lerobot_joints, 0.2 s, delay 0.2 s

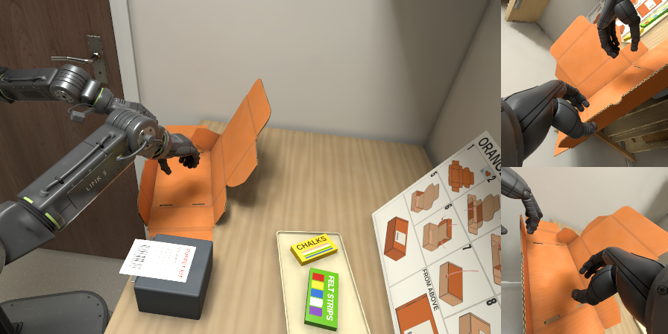R joints 23 20 -43 102 32 -59 11, 489 8 951, 1 20 -98, 79 60 13, 30, tips 12 18 104, 18 61 106, 4 60 106, -11 61 102, -23 63 92. L joints -16 22 -23 127 -14 -56 35, 415 149 939, 30 -3 -95, -95 4 -30, 30, tips 12 -18 104, 18 -60 105, 3 -60 105, -11 -61 102, -23 -63 91. Torso joints 863. Base. Camera 482 -645 1442, 21 77 -60, 97 -21 7
{"right_j1.pos": 23.4, "right_j2.pos": 19.7, "right_j3.pos": -43.4, "right_j4.pos": 101.9, "right_j5.pos": 31.5, "right_j6.pos": -59.0, "right_j7.pos": 11.5, "right_grip.pos": 37, "right_thumb_x.pos": 12.4, "right_thumb_y.pos": 18.2, "right_thumb_z.pos": 104.5, "right_index_x.pos": 17.8, "right_index_y.pos": 60.5, "right_index_z.pos": 105.6, "right_middle_x.pos": 3.7, "right_middle_y.pos": 60.5, "right_middle_z.pos": 105.7, "right_ring_x.pos": -10.6, "right_ring_y.pos": 61.4, "right_ring_z.pos": 101.9, "right_little_x.pos": -23.1, "right_little_y.pos": 63.0, "right_little_z.pos": 92.1, "left_j1.pos": -15.5, "left_j2.pos": 22.5, "left_j3.pos": -22.5, "left_j4.pos": 127.3, "left_j5.pos": -14.0, "left_j6.pos": -56.0, "left_j7.pos": 35.3, "left_grip.pos": 37, "left_thumb_x.pos": 12.4, "left_thumb_y.pos": -18.1, "left_thumb_z.pos": 104.1, "left_index_x.pos": 17.5, "left_index_y.pos": -60.4, "left_index_z.pos": 105.5, "left_middle_x.pos": 3.2, "left_middle_y.pos": -60.2, "left_middle_z.pos": 105.2, "left_ring_x.pos": -10.5, "left_ring_y.pos": -60.8, "left_ring_z.pos": 102.4, "left_little_x.pos": -23.0, "left_little_y.pos": -63.4, "left_little_z.pos": 91.4, "t1.pos": 863.0, "forward.pos": 0.0, "left.pos": 0.0, "turn_left.pos": 0.0}

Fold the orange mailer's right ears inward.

{"right_j1.pos": 10.9, "right_j2.pos": 16.9, "right_j3.pos": -39.2, "right_j4.pos": 112.6, "right_j5.pos": 12.1, "right_j6.pos": -59.6, "right_j7.pos": 27.6, "right_grip.pos": 37, "right_thumb_x.pos": 12.4, "right_thumb_y.pos": 18.0, "right_thumb_z.pos": 104.9, "right_index_x.pos": 17.3, "right_index_y.pos": 60.6, "right_index_z.pos": 104.8, "right_middle_x.pos": 3.7, "right_middle_y.pos": 60.4, "right_middle_z.pos": 105.8, "right_ring_x.pos": -10.6, "right_ring_y.pos": 61.3, "right_ring_z.pos": 101.9, "right_little_x.pos": -23.2, "right_little_y.pos": 62.8, "right_little_z.pos": 92.1, "left_j1.pos": -15.9, "left_j2.pos": 21.9, "left_j3.pos": -22.1, "left_j4.pos": 127.6, "left_j5.pos": -14.5, "left_j6.pos": -55.8, "left_j7.pos": 35.9, "left_grip.pos": 37, "left_thumb_x.pos": 12.5, "left_thumb_y.pos": -17.8, "left_thumb_z.pos": 104.2, "left_index_x.pos": 17.3, "left_index_y.pos": -60.2, "left_index_z.pos": 105.0, "left_middle_x.pos": 3.3, "left_middle_y.pos": -60.4, "left_middle_z.pos": 105.3, "left_ring_x.pos": -10.5, "left_ring_y.pos": -60.7, "left_ring_z.pos": 102.4, "left_little_x.pos": -23.0, "left_little_y.pos": -63.2, "left_little_z.pos": 91.4, "t1.pos": 863.0, "forward.pos": 0.1, "left.pos": -0.1, "turn_left.pos": 0.0}
